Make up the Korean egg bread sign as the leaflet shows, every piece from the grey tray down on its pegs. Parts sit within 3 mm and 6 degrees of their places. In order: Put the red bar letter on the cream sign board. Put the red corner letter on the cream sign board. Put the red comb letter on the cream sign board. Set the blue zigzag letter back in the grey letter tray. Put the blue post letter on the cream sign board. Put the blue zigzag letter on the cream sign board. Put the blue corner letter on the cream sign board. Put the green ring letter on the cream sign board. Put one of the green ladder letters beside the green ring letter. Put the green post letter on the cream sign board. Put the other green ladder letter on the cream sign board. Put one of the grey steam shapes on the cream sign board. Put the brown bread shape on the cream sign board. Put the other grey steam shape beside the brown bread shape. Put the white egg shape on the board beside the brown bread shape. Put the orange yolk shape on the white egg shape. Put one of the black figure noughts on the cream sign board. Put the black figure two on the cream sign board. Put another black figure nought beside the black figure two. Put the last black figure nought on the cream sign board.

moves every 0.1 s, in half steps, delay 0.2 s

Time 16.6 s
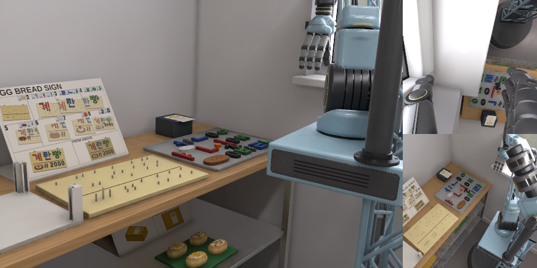C515 R615539680500600500442500418152t500408676i530590678m500590678r470590678e606426574

hold
Ri500503499r500503499
Ri500513494r500513494
Ri500520490r500520490
Ri500528483r500528483
Ri500522485r500522485
Ri500512491r500512491
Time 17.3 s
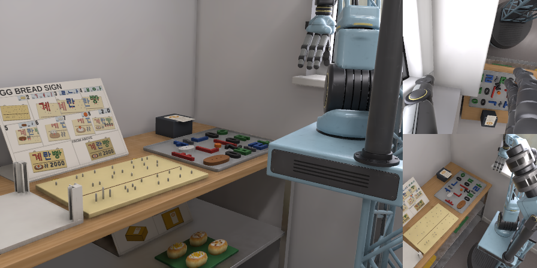C515 R615539680500600500442500418152t500408676i530610668m500590678r470610668e606426574

Ri500506495r500506495
Ri500503497r500503497
hold
R496500499t500504500i500502498m500497500r500502498
R490500500t500507500m500493500
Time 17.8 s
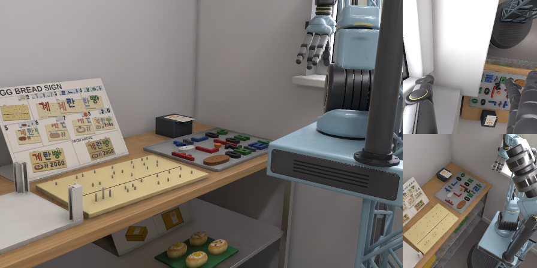C515 R615539680500600500442500418152t500408676i530622660m500590678r470622660e606426574

R480500501t500510500m500490500
R474500502t500510499m500490499
R468500500t500509499m500490499
R466500500t500508500m500490500
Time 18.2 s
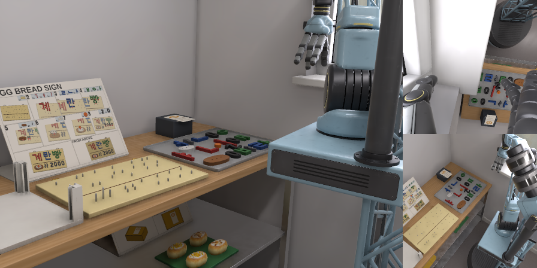C515 R612539680500600500442500418138t500418676i530622660m500579678r470622660e605426574

R457498502t500507500m500490500
R452498503t500507500m500489500
R443498504t500507500m500488500
R435502506t500507499m500488500
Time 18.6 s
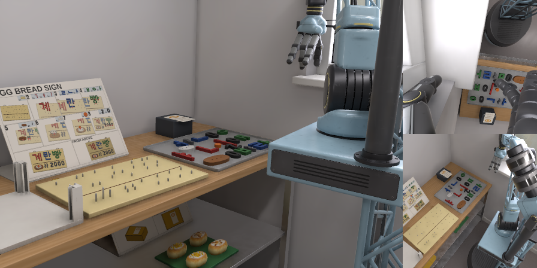C515 R605539680499600501442500419117t500427676i530622660m500567678r470622660e604426573

R431502505498500499500t500508500m500489500
R411502506t500511500m500489500
R395504507t500515501m500489500
R379506509t500519502m500488500
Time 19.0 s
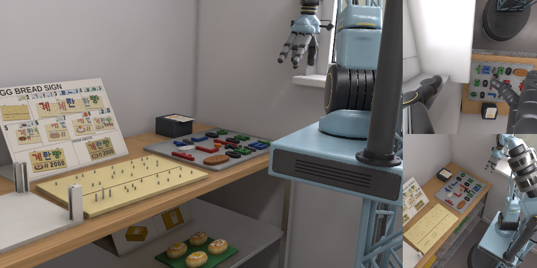C515 R599539680497600501434498425107t500423674i530622660m500553678r470622660e602426573

R489502502500500497500t500521504i500504496m500510500r500504496 B500500500
Rt500529505
Rt500531505m500513500
Rt500510501
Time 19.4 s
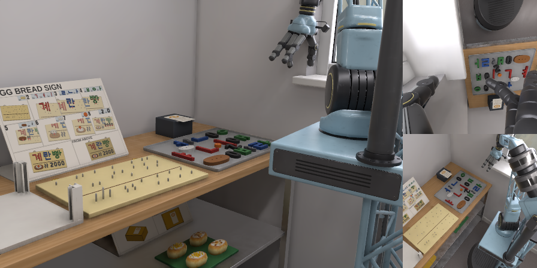C515 R597539680492600503424496435098t500433675i530622659m500554678r470622659e603425572

R492502504499482494500i500504496
R493500503
Rt500502500
R496500502t500501500
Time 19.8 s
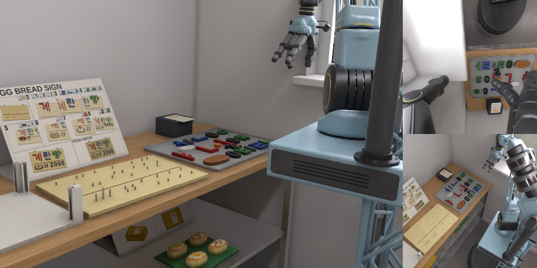C515 R598540680495600502428498430095t500441676i530622659m500559678r470622659e602425572

hold
R496500499
R498500499t500499500
R500500497
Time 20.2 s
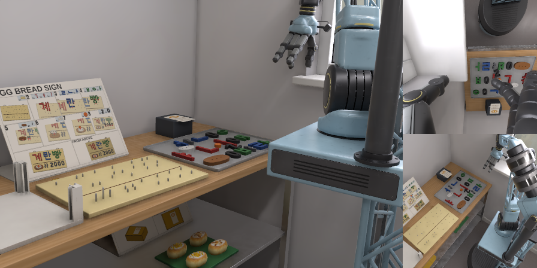C515 R598540680495600502430498429095t500441676i530622659m500559678r470622659e602425572

R501500498
R497500491t500503500i500503497m500497500r500503497
R492500477t500507500m500493500
R481500457t500510500m500490500
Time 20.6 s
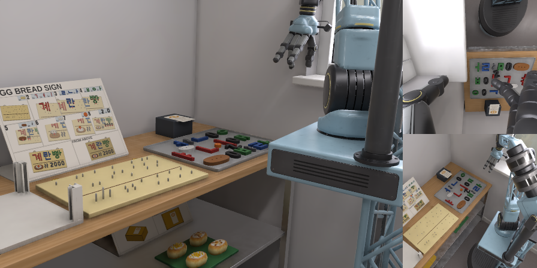C515 R598540679495600501430498428095t500440676i530622660m500559678r470622660e602425571

R475498438t500510500i500503497m500489500
R458500424t500508500m500489500
R438500418t500508500m500488500
R415504426t500509500m500488500
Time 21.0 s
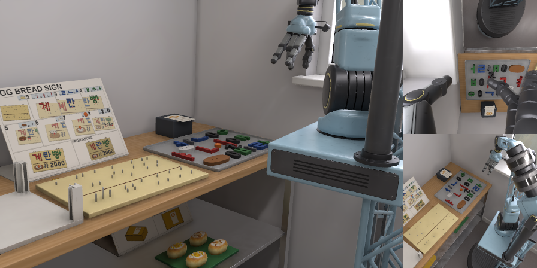C515 R592540668496600501431498428073t500450676i530621661m500546678r470621660e600422562

R398514446498498499500t500511500m500488500
R390526480498496499500t500512500m500488500
R389538513498494499500t500512500m500488500
R393544535498494499500t500512500m500488500
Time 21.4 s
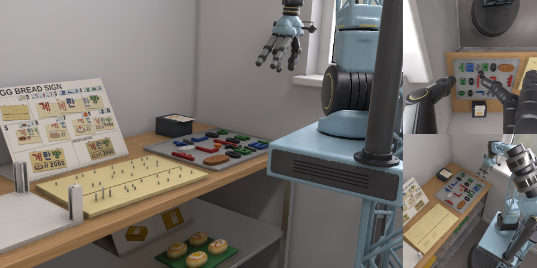C515 R573542657497600502432499427048t500461676i530621661m500532678r470621660e597421555

R395546546498494499500t500512500m500494500
R398548549t500506500m500495500
R401554548500496500500t500506500
R408566545500494500500t500503499m500495499r500503497
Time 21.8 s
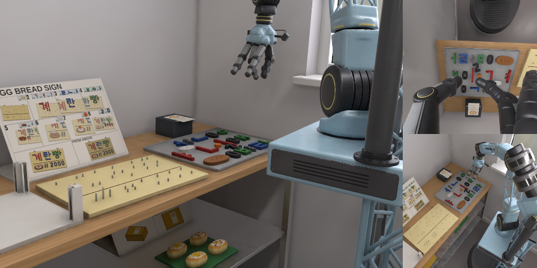C515 R552551665499600500434499424026t500473676i530620661m500522678r470621660e591425571

R417580542501494498500t500509497i500501499m500487495r500501499
R429592536501494498500t500502500i500504496m500500499r500504497
R442602530m500503501
R455612522500496500500i500503497
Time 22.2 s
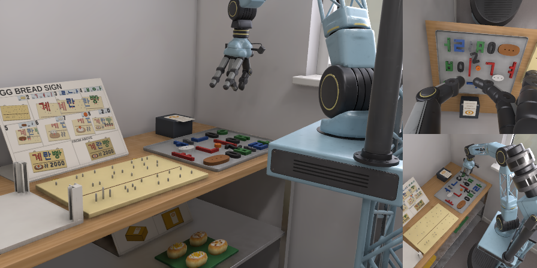C515 R535567673500600499437500422011t500479675i530619662m500513676r470620661e582434589

R469616517i500503497
R479614512503496499500i500503497
R489606509i500506494
R495592504
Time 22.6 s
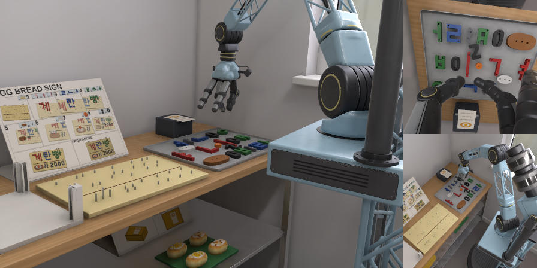C515 R528589677501600499439499421019t500477676i530618663m500519678r470624657e575445604

R499576502
R502558501
R503542499
R503526499
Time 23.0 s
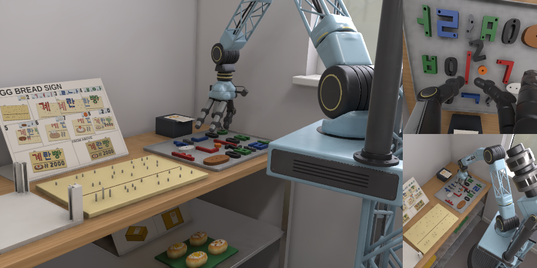C515 R527605678501600499440500420019t500477676i530619662m500519678r470625657e571453611

hold
R500502500
R500500500
hold
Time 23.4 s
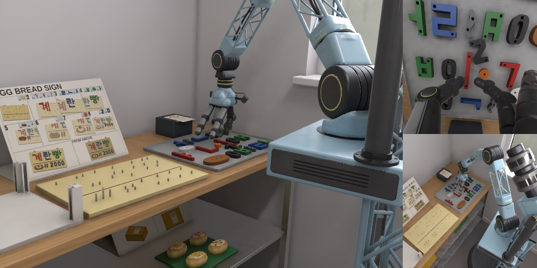C515 R527609678501600500440500420019t500477676i530619662m500519678r470625657e570454613

hold
R498504506499504502500
R494512513499508502500
R493524514499508502500
R493532510499506502500
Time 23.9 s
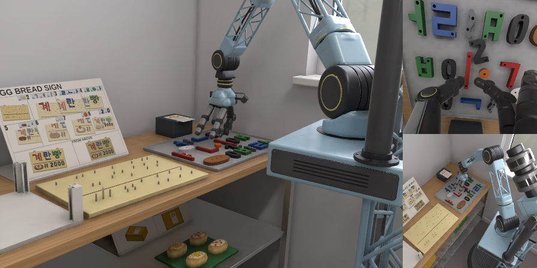C515 R527609678500600499438500421019t500477676i530619662m500519678r470625657e570455614

R498532506
R501528503502502501500
R500522500
R498516499
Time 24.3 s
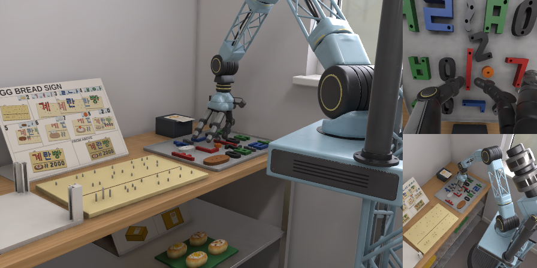C515 R526615680499600499435499424019t500477676i530619662m500519678r470625657e568460618

hold
hold
hold
R498490499
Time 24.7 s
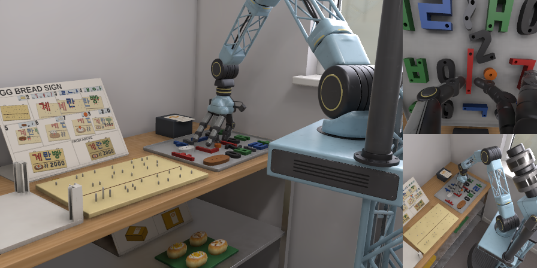C515 R526617680499600500435500424018t500478675i530619662m500519678r470625657e568460618

R498474499
R500464500
R501466498
R500480500
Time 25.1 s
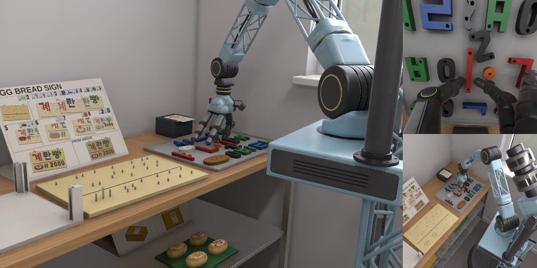C515 R525614680499600500435499424019t500477676i530619662m500519678r470625657e569458616

hold
hold
hold
R501498503
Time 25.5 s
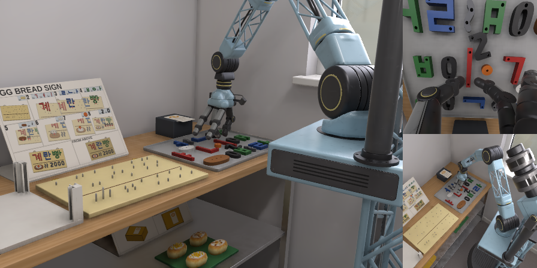C515 R525611680499600500435499424019t500477676i530619662m500519678r470625657e570456615

R502496504501502498500
hold
hold
hold
R498512499498498499500
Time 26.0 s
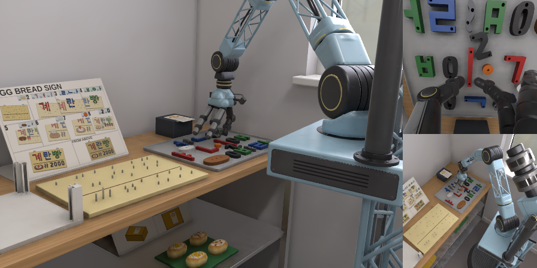C515 R526610681500600500435500424019t500477676i530619662m500519678r470625657e569456615

R495522497497498501500
R497532498
R500532500
R501528498
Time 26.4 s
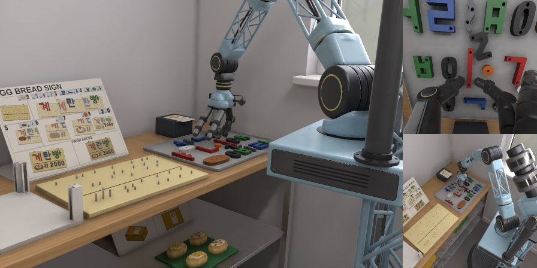C515 R525613681500600499435499424019t500477676i530619662m500519678r470625657e569459617

R498520499
R500512500
hold
hold
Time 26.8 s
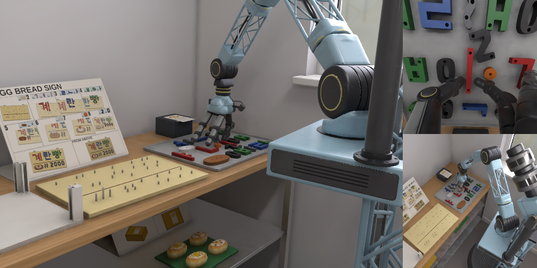C515 R525617681500600499435499424018t500478676i530619662m500519678r470625657e568461618

Rm500501500
hold
R499500497
R499484497
R498470499t500499501
R500462500
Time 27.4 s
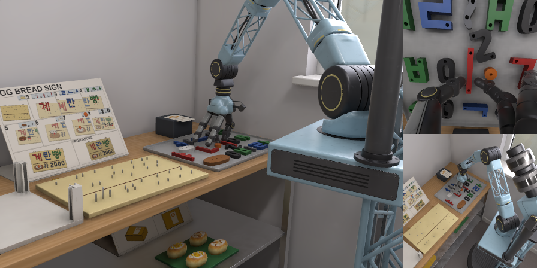C515 R525617681500600499435499424019t500478676i530619662m500520678r470625657e568460618

R500470500
hold
hold
hold
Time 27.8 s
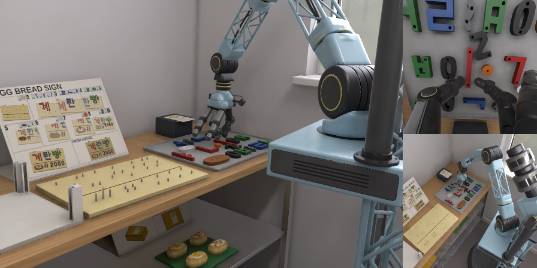C515 R525611680500600499435499424020t500477676i530619662m500520678r470625657e569457616

hold
R494494488
R485492473
R472492449
R461496429503500499500
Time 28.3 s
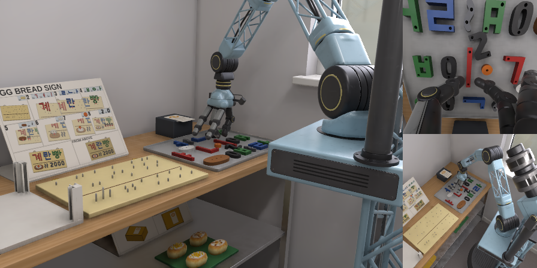C515 R525610679500600499435499424020t500477676i530619662m500520678r470625657e569456614

R453500414
R451500410
R458500420
R466500433
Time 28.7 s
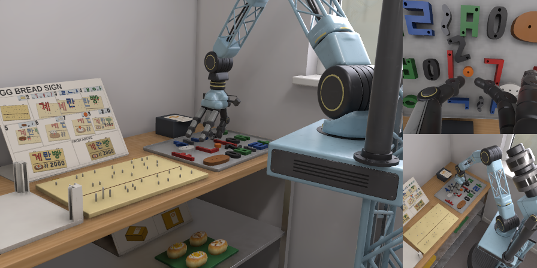C515 R517610665500600500435500424020t500477676i530619662m500520678r470625657e563451606

R476504454500498500500
R483508471
R494506488
hold
